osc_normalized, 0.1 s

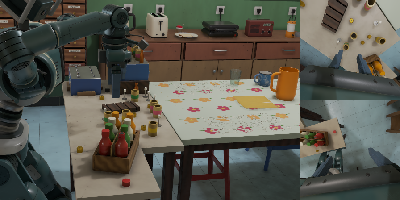R 306 -371 429, 0 0 -100, 0 -100 0, 110. L 420 324 248, 0 1 -100, 52 -85 -1, 44. Base. Camera 157 -1558 838, 20 91 -35, 98 -20 5

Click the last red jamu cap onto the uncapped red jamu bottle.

[0.000, 0.000, 0.000, 0.000, 0.000, 0.000, -1.00, -0.003, 0.027, -0.032, 0.000, 0.000, 0.000, 0.19, 0.000, 0.000, 0.000]
